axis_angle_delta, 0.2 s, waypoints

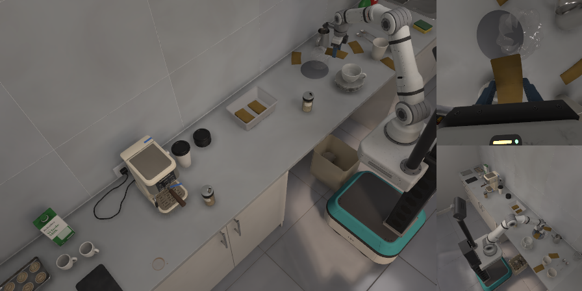R 607 -192 153, 0 0 -100, 28 -96 0, 58. Base. Camera -269 1291 1534, 50 -34 -80, -66 -74 -11

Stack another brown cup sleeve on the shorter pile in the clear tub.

position: 1.7 5.8 0.4; rotation: 0.01 0.02 1.00 20.0; gripper: 4.8
base: 0.0 0.0 0.0
